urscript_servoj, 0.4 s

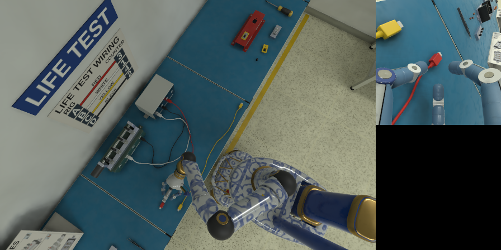R joints -58 66 -59 114 117 98 -82, 478 303 47, 5 85 -53, 89 20 42, 35, tips 0 -26 146, 22 13 146, -22 13 147. Torso joints 536. Base. Camera 439 149 1139, 11 -21 -97, -89 -46 0
servoj([-1.0181, 1.1518, -1.0333, 1.9934, 2.0460, 1.7091, -1.4287])
rq_move(192)
set_thumb([0.000, -0.026, 0.146])
set_index([0.022, 0.013, 0.146])
set_middle([-0.022, 0.013, 0.147])
set_torso([0.536])
set_base([0.000, 0.000, 0.0000])

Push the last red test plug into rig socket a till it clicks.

servoj([-1.0376, 1.1653, -0.9926, 1.9487, 2.0822, 1.6566, -1.4049])
rq_move(191)
set_index([0.022, 0.012, 0.146])
set_middle([-0.023, 0.012, 0.146])
